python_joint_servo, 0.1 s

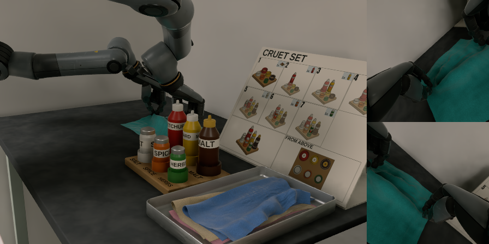R joints 74 37 -90 76 -132 50 -106, 618 -40 42, -2 0 -100, 100 1 -2, 0, tips 17 41 124, 24 54 126, 6 44 75, -13 41 67. L joints 22 25 -33 91 13 -63 33, 627 154 41, 0 1 -100, -99 12 0, 0, tips 17 -46 121, 25 -58 123, 6 -45 63, -14 -43 56. Torso joints 709. Base. Camera -42 -975 390, 55 79 -28, 82 -57 1
right.servo_j([1.286, 0.648, -1.576, 1.327, -2.296, 0.876, -1.844])
right.gripper.move(0.000)
right.move_thumb(0.017, 0.041, 0.124)
right.move_index(0.024, 0.054, 0.126)
right.move_middle(0.006, 0.044, 0.075)
right.move_ring(-0.013, 0.041, 0.067)
left.servo_j([0.381, 0.443, -0.577, 1.581, 0.234, -1.100, 0.579])
left.gripper.move(0.000)
left.move_thumb(0.017, -0.046, 0.121)
left.move_index(0.025, -0.058, 0.123)
left.move_middle(0.006, -0.045, 0.063)
left.move_ring(-0.014, -0.043, 0.056)
torso.move(0.709)
base.move(0.000, 0.000, 0.000)

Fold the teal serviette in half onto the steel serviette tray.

right.servo_j([1.290, 0.649, -1.574, 1.324, -2.288, 0.876, -1.852])
right.move_thumb(0.017, 0.034, 0.124)
right.move_index(0.024, 0.058, 0.125)
right.move_ring(-0.014, 0.041, 0.067)
left.move_thumb(0.019, -0.059, 0.116)
left.move_index(0.024, -0.045, 0.118)
left.move_ring(-0.013, -0.043, 0.056)
